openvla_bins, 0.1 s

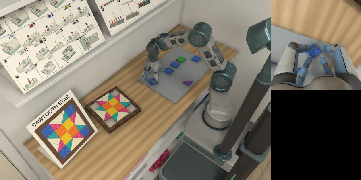R 105 -81 1607, 0 65 76, -40 -70 60, 45, tips 0 -32 157, 32 0 158, 0 32 157, -32 0 157. Base. Camera 1229, -1 -65 -76

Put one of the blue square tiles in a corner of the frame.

131 128 130 128 130 129 71 128 128 128 128 128 128 128 128 128 128 128 128 128 128 128
